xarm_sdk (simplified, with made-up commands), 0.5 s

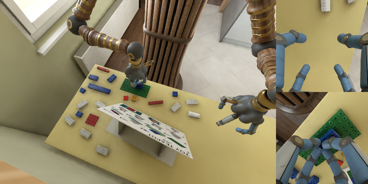R 365 -78 748, 0 0 -100, 100 -1 0, 11, tips 0 -18 179, 13 0 175, -1 13 175, -13 -1 175. L 450 461 844, 0 0 -100, -70 -71 0, 106, tips 0 63 179, 63 0 179, 0 -63 179, -63 0 179. Base. Camera 785 94 1493, -43 -16 -89, -35 94 0
right.set_servo_cartesian([364.8, -77.8, 747.6, 179.7, -0.1, 89.3])
right.set_gripper_position(49)
right.move_thumb(0.0, -18.2, 178.5)
right.move_index(13.1, 0.3, 174.8)
right.move_middle(-0.7, 12.5, 175.2)
right.move_ring(-13.2, -0.9, 174.8)
left.set_servo_cartesian([449.7, 461.3, 843.5, 180.0, 0.4, -44.7])
left.set_gripper_position(460)
left.move_thumb(0.0, 62.7, 178.7)
left.move_index(62.7, 0.0, 179.2)
left.move_middle(-0.1, -62.6, 179.1)
left.move_ring(-62.5, 0.0, 179.1)
base.move(0.0, 0.0, 0.0)

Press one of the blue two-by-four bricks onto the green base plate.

right.set_servo_cartesian([365.7, -77.2, 746.4, 179.7, 0.0, 89.3])
right.set_gripper_position(25)
right.move_thumb(0.0, -28.1, 175.5)
right.move_index(27.1, -0.6, 174.3)
right.move_middle(-0.5, 25.9, 174.4)
right.move_ring(-26.6, -1.1, 174.3)
left.set_servo_cartesian([449.9, 461.1, 843.8, 180.0, 0.4, -44.7])
left.set_gripper_position(461)
left.move_index(63.0, 0.0, 179.2)
left.move_middle(-0.1, -62.9, 179.2)
left.move_ring(-62.8, 0.0, 179.2)
base.move(-0.1, -0.1, 0.0)
